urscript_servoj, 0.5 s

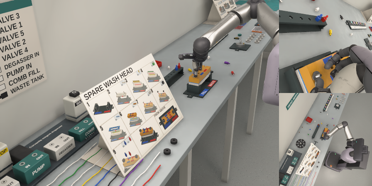R joints 121 44 49 117 74 88 -46, 473 -194 93, 2 2 -100, 43 -90 -1, 13, tips 15 22 90, 14 57 92, 5 36 62, -9 34 55. Torso joints 770. Base. Camera -52 1092 711, 49 -75 -45, -85 -53 -5
servoj([2.1180, 0.7606, 0.8525, 2.0352, 1.2861, 1.5306, -0.7979])
rq_move(215)
set_thumb([0.015, 0.022, 0.090])
set_index([0.014, 0.057, 0.092])
set_middle([0.005, 0.036, 0.062])
set_ring([-0.009, 0.034, 0.055])
set_torso([0.770])
set_base([0.000, 0.000, 0.0000])

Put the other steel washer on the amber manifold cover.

servoj([2.2575, 1.0398, 0.7654, 1.9807, 1.2175, 1.5535, -1.0611])
rq_move(214)
set_thumb([0.015, 0.021, 0.090])
